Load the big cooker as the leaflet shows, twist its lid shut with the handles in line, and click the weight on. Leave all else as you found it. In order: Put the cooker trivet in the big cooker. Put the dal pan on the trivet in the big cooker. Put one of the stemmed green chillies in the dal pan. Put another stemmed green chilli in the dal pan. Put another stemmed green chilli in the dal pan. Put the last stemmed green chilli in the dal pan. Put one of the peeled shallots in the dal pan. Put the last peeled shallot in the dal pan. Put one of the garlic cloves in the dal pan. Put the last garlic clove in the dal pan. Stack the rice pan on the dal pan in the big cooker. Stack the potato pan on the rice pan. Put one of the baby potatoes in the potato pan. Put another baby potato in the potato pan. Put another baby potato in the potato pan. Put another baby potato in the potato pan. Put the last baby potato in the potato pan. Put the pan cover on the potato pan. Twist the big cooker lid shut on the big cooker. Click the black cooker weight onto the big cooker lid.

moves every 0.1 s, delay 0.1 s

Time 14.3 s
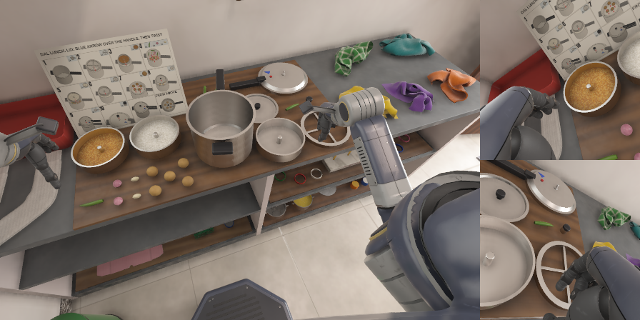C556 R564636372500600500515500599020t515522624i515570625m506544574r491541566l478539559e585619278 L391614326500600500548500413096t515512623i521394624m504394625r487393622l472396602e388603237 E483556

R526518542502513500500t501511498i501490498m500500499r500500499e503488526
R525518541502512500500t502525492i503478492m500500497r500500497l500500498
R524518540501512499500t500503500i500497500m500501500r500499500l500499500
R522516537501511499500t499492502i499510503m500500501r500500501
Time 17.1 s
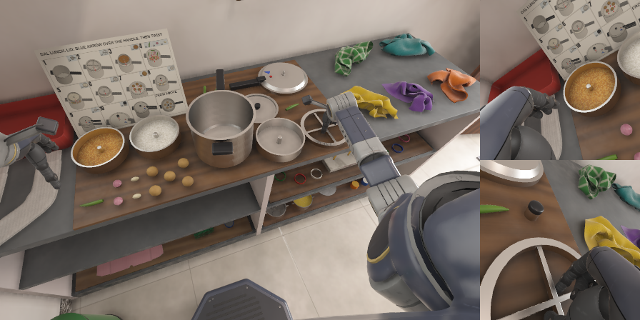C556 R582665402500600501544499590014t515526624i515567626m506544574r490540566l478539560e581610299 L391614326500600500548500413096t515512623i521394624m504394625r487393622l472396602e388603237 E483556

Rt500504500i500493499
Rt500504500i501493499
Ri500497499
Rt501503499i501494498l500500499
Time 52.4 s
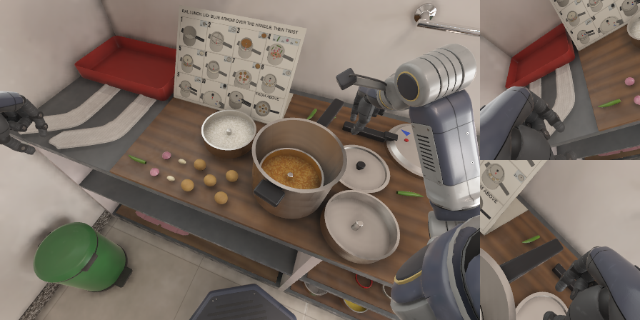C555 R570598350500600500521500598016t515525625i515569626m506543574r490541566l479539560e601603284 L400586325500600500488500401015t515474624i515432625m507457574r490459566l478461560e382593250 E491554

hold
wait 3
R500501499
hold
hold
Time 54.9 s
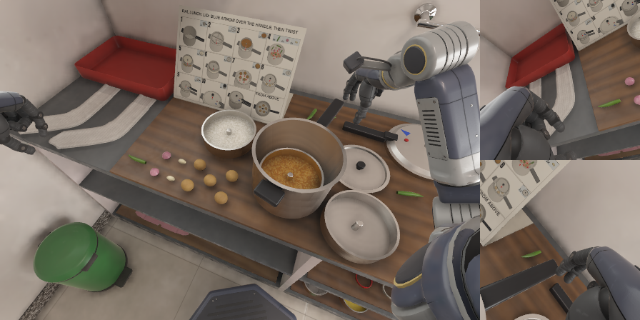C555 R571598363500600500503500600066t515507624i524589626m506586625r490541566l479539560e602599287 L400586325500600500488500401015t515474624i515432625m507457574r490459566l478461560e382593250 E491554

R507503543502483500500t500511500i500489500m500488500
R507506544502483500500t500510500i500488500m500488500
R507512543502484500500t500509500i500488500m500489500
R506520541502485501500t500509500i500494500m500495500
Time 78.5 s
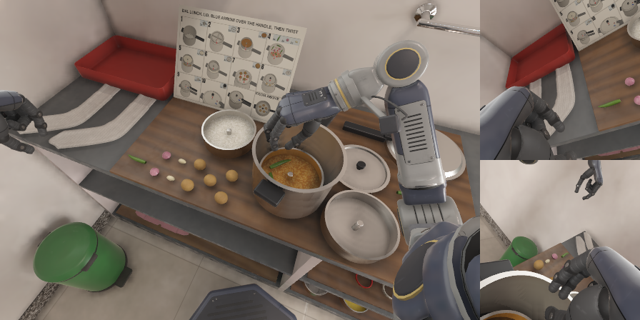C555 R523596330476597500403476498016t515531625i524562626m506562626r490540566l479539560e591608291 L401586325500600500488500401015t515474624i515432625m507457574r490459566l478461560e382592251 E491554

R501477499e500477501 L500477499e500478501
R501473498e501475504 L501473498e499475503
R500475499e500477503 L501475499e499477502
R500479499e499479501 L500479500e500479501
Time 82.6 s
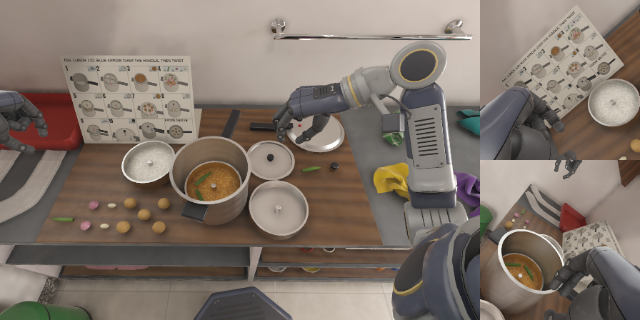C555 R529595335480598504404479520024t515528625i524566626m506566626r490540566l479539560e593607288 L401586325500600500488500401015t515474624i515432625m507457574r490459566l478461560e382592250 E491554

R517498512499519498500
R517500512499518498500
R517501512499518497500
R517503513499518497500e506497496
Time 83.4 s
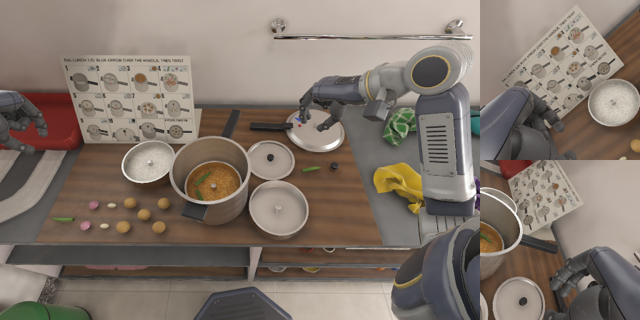C555 R545597348491599509430488571024t515527625i524566626m506566626r490540566l479539560e597607284 L401586325500600500488500401015t515474624i515432625m507457574r490459566l478461560e382592250 E491554

R517521513498518498500
R517528513498518498500
R516536513498518498500
R514544511499516498500e486520479
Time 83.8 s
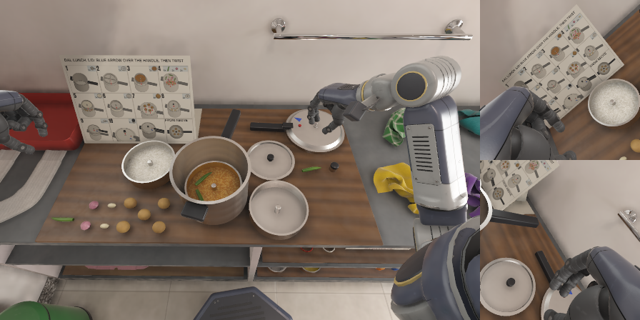C555 R552606353495600507449492586024t515527625i524566626m506566626r490540566l479539560e595611280 L401586325500600500488500401015t515474624i515432625m507457574r490459566l478461560e382592250 E492554

R512549509499513499500
R511552507499511499500
R510552507499510499500
R509549507499510499500
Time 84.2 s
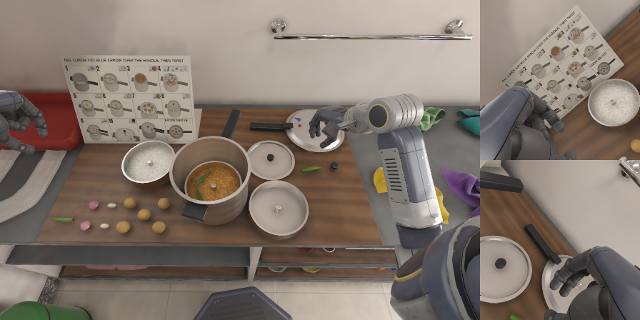C555 R557627358498600505468495595024t515527625i524566626m506566626r490540566l479539560e587620270 L401586325500600500488500401015t515474624i515432625m507457574r490459566l478461560e382592250 E491554

R509545506499509500500
R507537504499508500500e488507489
R505527503500506499500
R503514502500503499500
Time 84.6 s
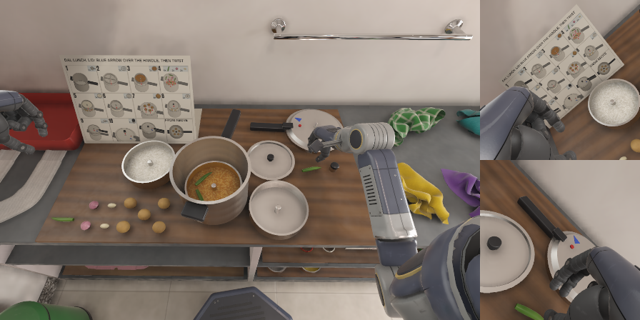C555 R561648361499600503483497598024t515527625i524566626m506566626r490540566l479539560e579626263 L401586325500600500488500401015t515474624i515432625m507457574r490459566l478461560e382592250 E492554

R501504500
hold
hold
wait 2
R501499499
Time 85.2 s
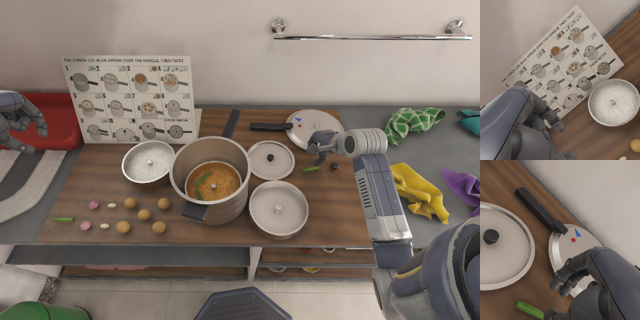C555 R562650362500600502484498599024t515527625i524566626m506566626r490540566l479539560e578626263 L401586325500600500488500401015t515474624i515432625m507457574r490459566l478461560e382592250 E491554

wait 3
R500507499500499500500
R500515498500498501500
R500521498500498501500
R501524498500498500500
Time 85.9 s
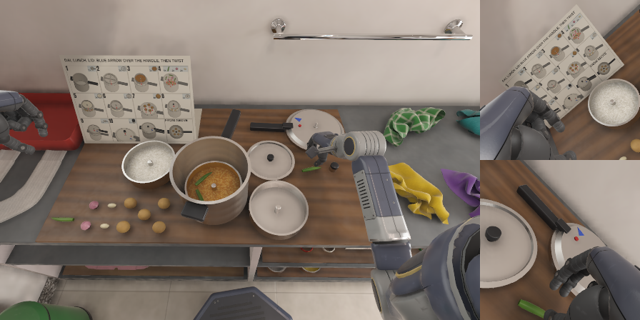C555 R562654361499600502483498598024t515527625i524566626m506566626r490540566l479539560e577627262 L401586325500600500488500401015t515474624i515432625m507457574r490459566l478461560e382592250 E491554

R501522499
R501517499
R500513499
R500509499
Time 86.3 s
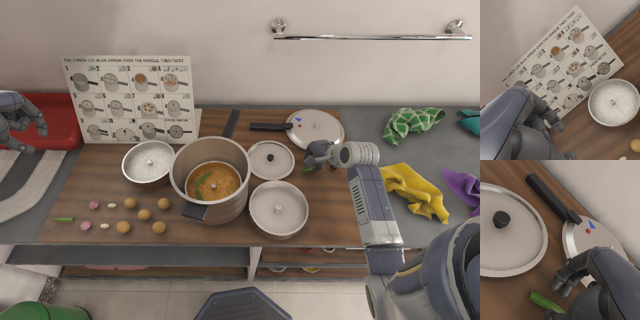C555 R562663361499600502481498598024t515527625i524566626m506566626r490540566l479539560e574628259 L401586325500600500488500401015t515474624i515432625m507457574r490459566l478461560e382592250 E491554

R500504499
hold
hold
Rt500507500i500493500m500494500
hold
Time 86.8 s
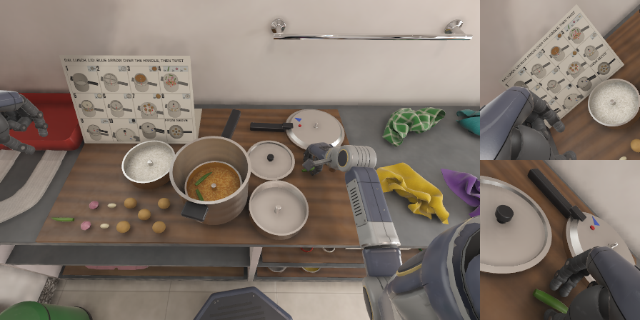C555 R562665361500600502481498598024t515527625i524566626m506566626r490540566l479539560e573628259 L401586325500600500488500401015t515474624i515432625m507457574r490459566l478461560e382592250 E491554

Ri500493500m500494500
Rt500505499i500492499m500494499
Rt500505500i500493500m500494500
Ri499493500m500494500
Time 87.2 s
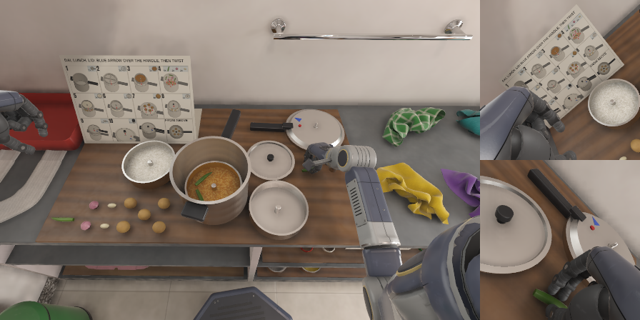C555 R562665361500600502481498598009t515534624i524558626m506559626r490540566l479539560e573628259 L401586325500600500488500401015t515474624i515432625m507457574r490459566l478461560e382592250 E491554

Rt500501499i499498499m500499499
Rt500505498i499497498m500498498r500500499l500501499
Rt501508497i499497498r500500497l501500497
Rt501509498i499496499m500497499
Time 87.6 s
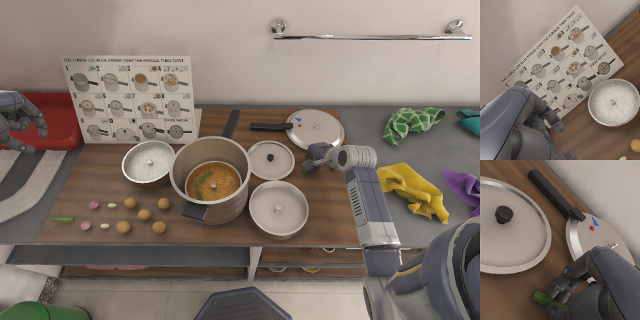C555 R562665361500600502481498598006t515534625i524554626m506556625r490541566l479539560e573628259 L401586325500600500488500401015t515474624i515432625m507457574r490459566l478461560e382592250 E492554

Rt501508498i499496499r500500497l501500497
Rr500500497l500500497
Rm500496498
Rr500500497l500500498
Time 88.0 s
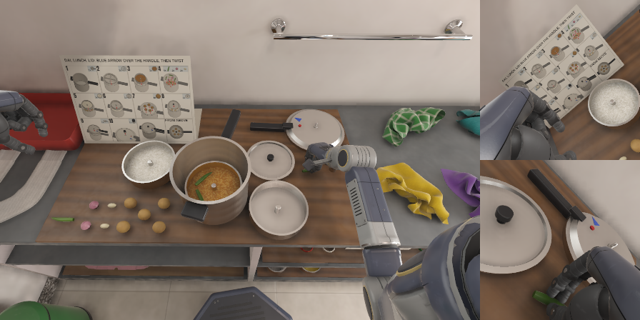C555 R562665361500600502481498598005t515536624i524555626m506556626r490540562l479539556e573628259 L401586325500600500488500401015t515474624i515432625m507457574r490459566l478461560e382592250 E491554

R501498499
R501495499r499501498l500501498
R501490499
R500485499
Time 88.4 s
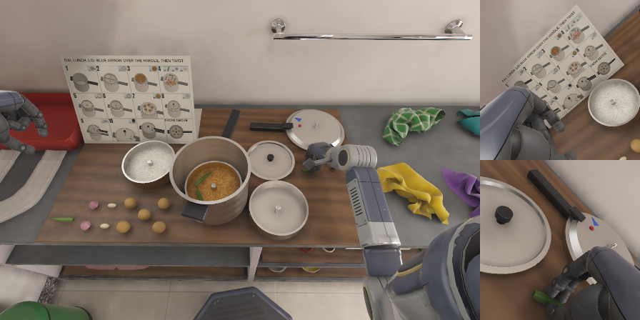C555 R562664361500600502481498598004t515536624i524555626m507556625r490540559l479539554e573628259 L401586325500600500488500401015t515474624i515432625m507457574r490459566l478461560e382592250 E491554

R500479499r500501499l500501499
R501472499e512495507
R501470499e514494509
R501474499e512494509
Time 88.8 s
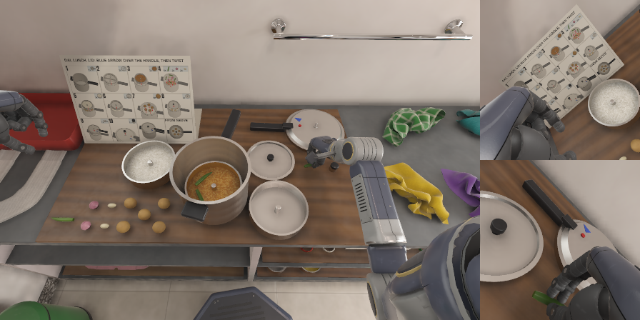C555 R562656361500600503481497598004t515536624i524555626m507556625r490542558l478541552e576627261 L401586325500600500488500401015t515474624i515432625m507457574r490459566l478461560e382592250 E491554

R500483499e508496507
R500492500
hold
hold
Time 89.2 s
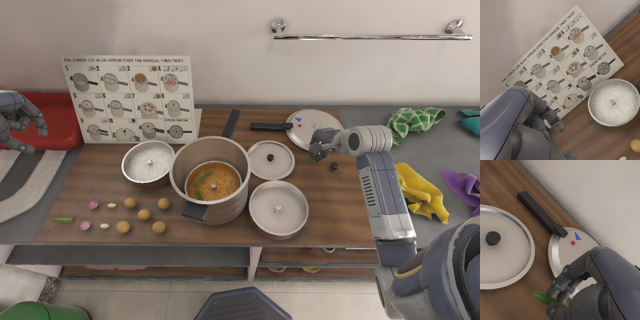C555 R562648361500600502481498598004t515536624i524555626m507556625r490542558l478541552e580625263 L401586325500600500488500401015t515474624i515432625m507457574r490459566l478461560e382592250 E491554

hold
hold
hold
R501500499
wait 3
R492494495500497500500m499497499
R483486491499494500500
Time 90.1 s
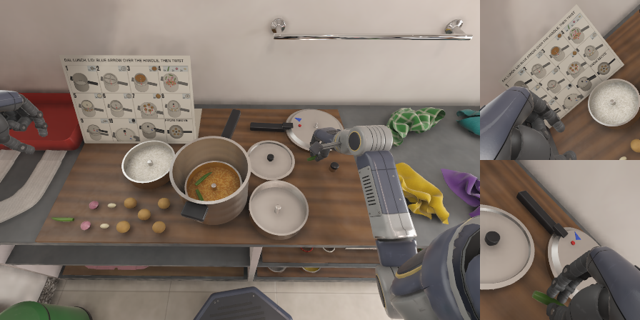C555 R562648361499600502481498598004t515536624i524555626m507556625r490542558l478541552e580625263 L401586325500600500488500401015t515474624i515432625m507457574r490459566l478461560e382592250 E491554

R475479488498491499500
R470475486497488499500
R465472483497486499500
R463470482497486499500e512487524
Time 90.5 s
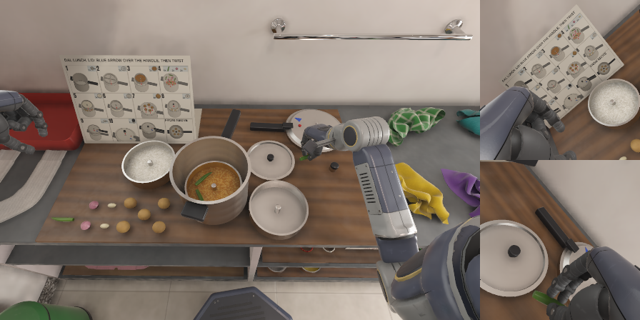C555 R550638356501600499466501594004t515536624i524555626m506556625r490542558l478541552e582623269 L401586325500600500488500401015t515474624i515432625m507457574r490459566l478461560e382592250 E492554

R461471482496485499500
R460473481496484499500
R458476481497484498500
R457478480497484498500
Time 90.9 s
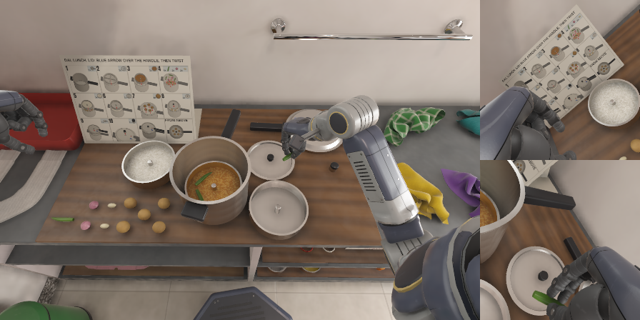C555 R535628349503600495448506585004t515536624i524555626m506556625r490542558l478541552e585618278 L401586325500600500488500401015t515474624i515432625m507457574r490459566l478461560e382592250 E491554

R456482479496484498500
R455486479497483498500e489482534
R455492479497483497500
R455496479497483497500
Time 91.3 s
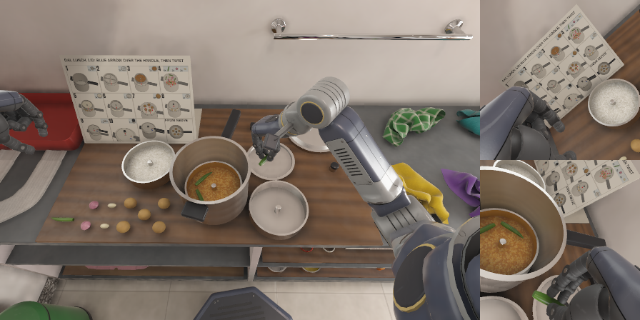C555 R515620340509599492429512569004t515536624i524555626m506556625r490542558l478541552e582611293 L401586325500600500488500401015t515474624i515432625m507457574r490459566l478461560e382592250 E491554

R455501479497483497500
R457508480498484497500
R464522483499487498500
R474536487499490499500e489509496
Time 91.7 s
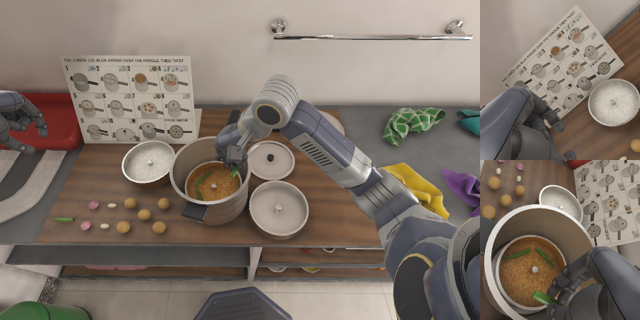C555 R496621331517598491415519548004t515536624i524555626m506556625r490542558l478541552e572607304 L401586325500600500488500401015t515474624i515432625m507457574r490459566l478461560e382592250 E491554

R487546492
R497549497500498500500
R501545499
R502539500
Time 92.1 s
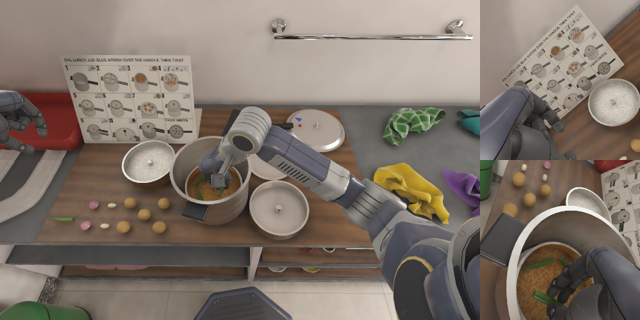C555 R488639328519598491411521540004t515536624i524555626m506556625r490542558l478541552e570613299 L401586325500600500488500401015t515474624i515432625m507457574r490459566l478461560e382592250 E492554

R501530500
R501521499
R501515499
R501511499t501506498i499497498m500498499e502501496
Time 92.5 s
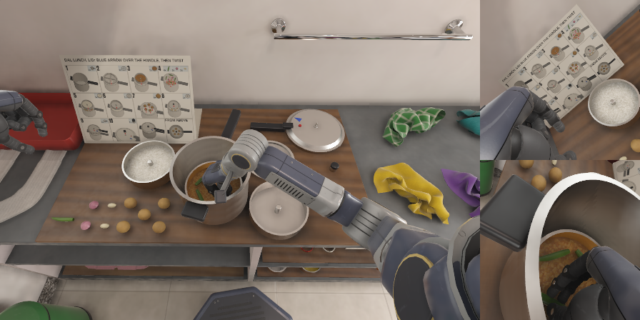C555 R488653328519598492411521540004t515536624i524555626m506556625r490542558l478541552e570618292 L401586325500600500488500401015t515474624i515432625m507457574r490459566l478461560e382592250 E491554

R501506499t500502500i500499500m500499500
Rt500499500i500501500m500501500
Rt500498500i500502500m500502500
Rt500497500i500503500m500504500
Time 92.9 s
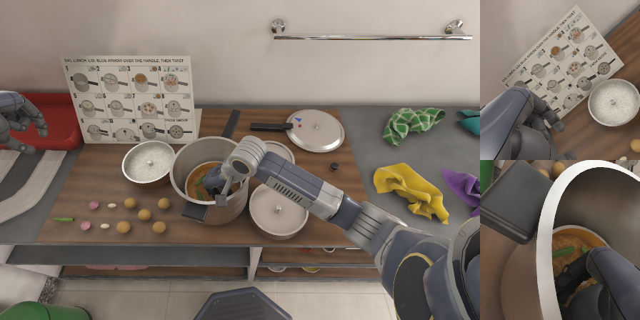C555 R488656328519598492411521540006t515535625i524555626m506556626r490542558l478541552e570618291 L401586325500600500488500401015t515474624i515432625m507457574r490459566l478461560e382592250 E491554

Rt500496500i500505500m500505500
Ri500506500r500500502l500499503
Rt500499500
Rr500499506
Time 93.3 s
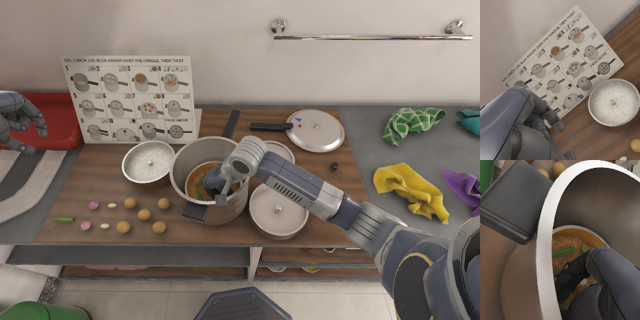C555 R488656328519598492411521540014t515531625i524559626m506561626r490542558l478541553e570618291 L401586325500600500488500401015t515474624i515432625m507457574r490459566l478461560e382592250 E491554

Ri500502500l500500502
Rr500499505
Rr500500502l500500502
Rr500500502
